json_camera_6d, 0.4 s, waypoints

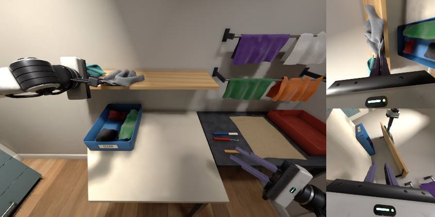R 278 174 416, -74 -42 53, 34 -91 -24, 29. L -288 -124 496, -3 -20 98, 2 98 20, 3. Base. Head 0 38. Camera 577, 0 -79 -61
{"right": {"position": [0.278, 0.174, 0.416], "rotation": [-0.585, -0.001, -0.811, 0.339, -0.909, -0.244], "gripper": 0.029}, "left": {"position": [-0.288, -0.124, 0.496], "rotation": [0.999, -0.029, 0.029, 0.022, 0.979, 0.202], "gripper": 0.003}, "base": [0.000, 0.000, 0.000], "head": [-0.002, 0.659]}

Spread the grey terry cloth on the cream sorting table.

{"right": {"position": [0.279, 0.174, 0.416], "rotation": [-0.584, -0.001, -0.811, 0.339, -0.909, -0.244], "gripper": 0.029}, "left": {"position": [-0.272, -0.162, 0.458], "rotation": [1.000, -0.011, 0.011, 0.010, 0.994, 0.106], "gripper": 0.001}, "base": [0.000, 0.000, 0.000], "head": [-0.003, 0.659]}
